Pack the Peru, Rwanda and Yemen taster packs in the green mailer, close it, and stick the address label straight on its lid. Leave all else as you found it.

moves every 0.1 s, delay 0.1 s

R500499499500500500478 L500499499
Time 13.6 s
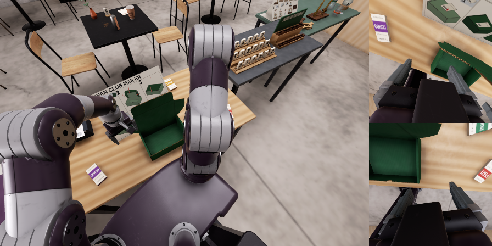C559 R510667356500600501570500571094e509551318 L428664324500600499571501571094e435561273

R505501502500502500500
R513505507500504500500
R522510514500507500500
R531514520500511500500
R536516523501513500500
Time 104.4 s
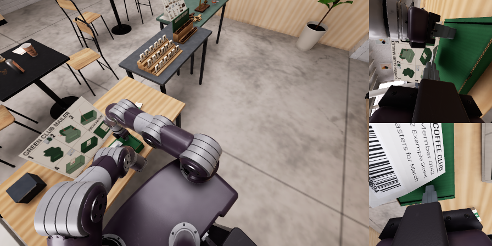C559 R401728351500600500418500557000e440620326 L399708327426544551536590475000e442617279

L500500500e500499508
R501504499 L500504499e500504507
R501503499 L500510498
L501512498
L502513498
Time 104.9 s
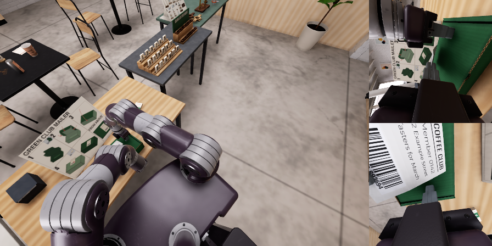C559 R401728351500600500418500557000e441619326 L399711327426544551536590475000e442618281

L504515497501500501500
L505517496
L506516495502500502500
L506516495503500503500
L505514496502500503500
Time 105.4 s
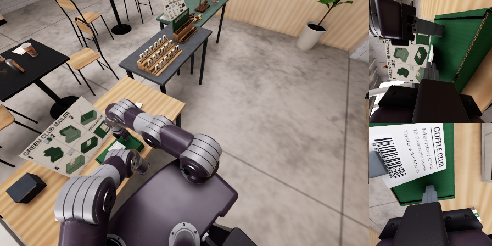C559 R401728351500600500418500557000e441619326 L401719325425541552534591476000e445628281

L504510497501500502514
L503504498501501501500
L501498498
L501497499500500500500
L501499499
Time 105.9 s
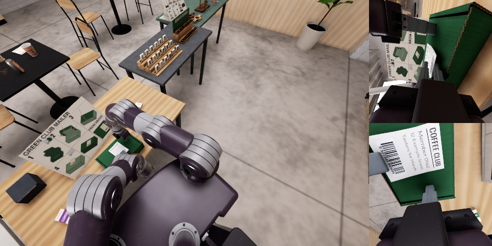C559 R401728351500600500418500557000e441619326 L403724324424537553531593479014e446635280

L504499497
L507499494
L511498492499500499500e509494505
R501502499 L513497490498500497500
R501497499 L504496486498500496500
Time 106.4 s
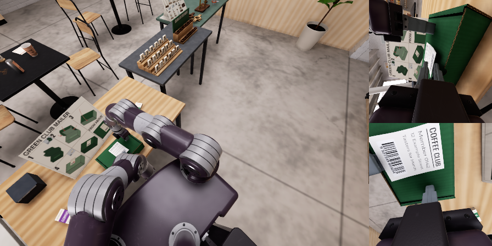C559 R401728351500600500418500557000e441619326 L406723322424538553531592478014e449633280

R500492498 L492494480498500496500
R494488492500499500500 L482489472497500496500
R488489483500499500535 L476485465496500495500
R480493472 L472482461495500494500
R475498465 L471479462495499494540
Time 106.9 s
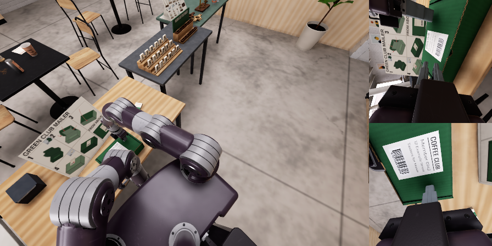C559 R399725348500600500418500557000e439616323 L403719311427546551538589473014e443622279

R477501468 L470478463495499494540
R483502476 L470478464495500493540
R491505486 L471477464495500493516
R498508495 L473478466496499494500
R501509499 L477481472497499496500
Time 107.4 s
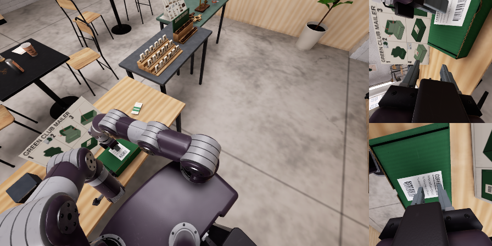C559 R389725334500600500418500557035e435620314 L388708291435560546550580465054e421603271

R501507500 L483486479497500497500
L491492488
hold
R504498499
R506492497
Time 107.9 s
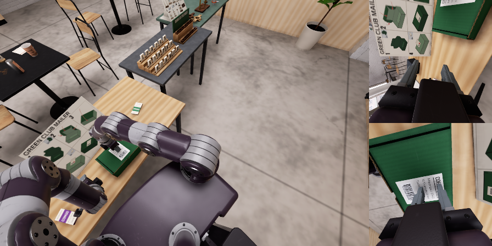C559 R388727334500600500418500557035e435623315 L378701280439567543555574462060e409594262

R511494493
R515500490
R512505492
R505505497
R502504499
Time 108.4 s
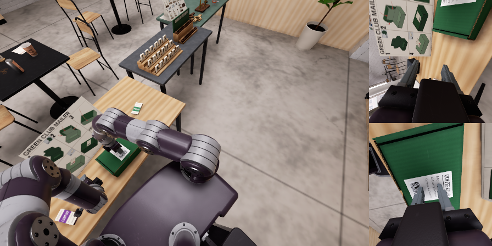C559 R393727331500600500418500557035e435617314 L379701280439567543555574462060e409594262

hold
R503497499
R505491497
R510493493
R515501490
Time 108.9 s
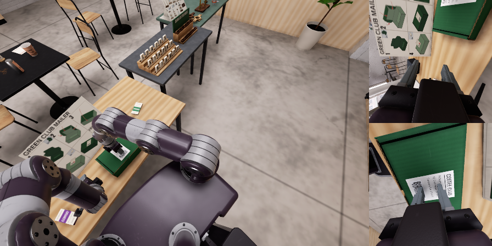C559 R394726330500600500418500557035e435615313 L379701280439567543555574462060e409594262

R512505492
R505506497
R501504500
R501501500
R501496500
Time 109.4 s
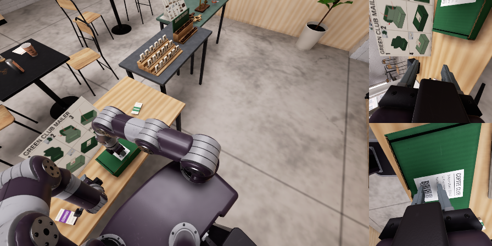C559 R398728327500600500418500557034e434613313 L378701280439567543555574462060e409594262

R501489500
R503480502
R506475506500500500535
R512470515
R520468525
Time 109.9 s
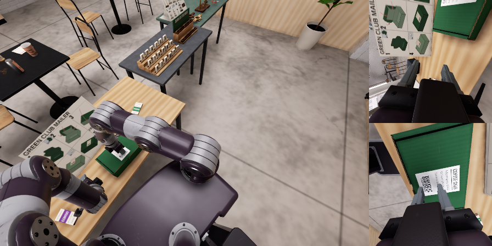C559 R399721328500600500418500557043e435606314 L379701280439567543555574462060e410594262

R526471533 L501499500
R529476538
R531479540
R531479539
R530479538
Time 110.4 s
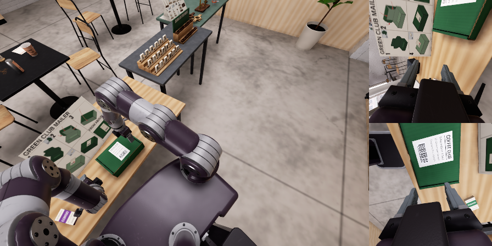C559 R412707346499600500418500557070e445591325 L378701280439567543555574462060e409594262

R529479538
R525483531
R519487524
R510493513
R503497504
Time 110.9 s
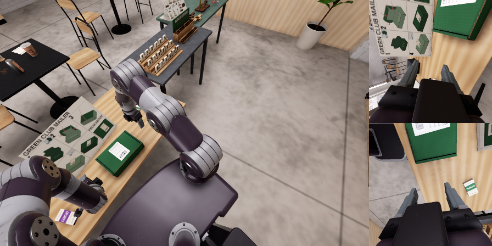C559 R425697364499600500418500557070e455584335 L378701280439567543555574462060e409594262

R501499500
hold
hold
hold
hold
L501499500
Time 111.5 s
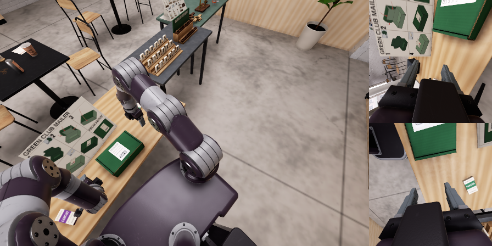C559 R426697365500600500418500557070e456584336 L378701280439567543555574462060e409594262

hold
L501499499
hold
hold
hold
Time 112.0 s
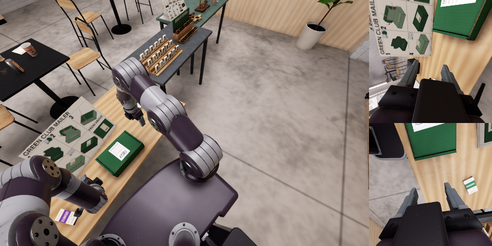C559 R426697365500600500418500557070e456584336 L379701280439567543555574462060e409594262

hold
hold
hold
hold
hold
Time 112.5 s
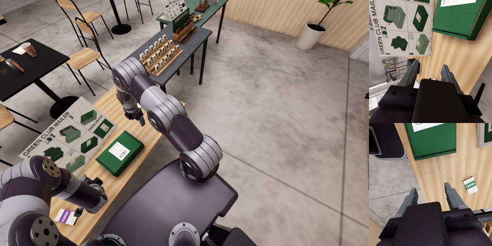C559 R426697365500600500418500557070e456584336 L379701280439567543555574462060e409594262

done
